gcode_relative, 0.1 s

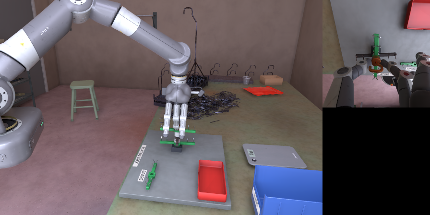R 668 149 142, 0 0 -100, -40 -92 0, 22, tips 0 -24 175, 30 111 168, 0 21 177, -30 111 168. Base. Camera 384 -762 574, 22 91 -36, 97 -23 1

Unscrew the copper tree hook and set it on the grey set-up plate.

G91 G1 X0.1 Y-0.1 Z0.5 A0.2 B0.1 C12.1 S7.2
M100 (index) 0.0 -2.3 1.7
M100 (ring) 0.0 -2.3 1.7
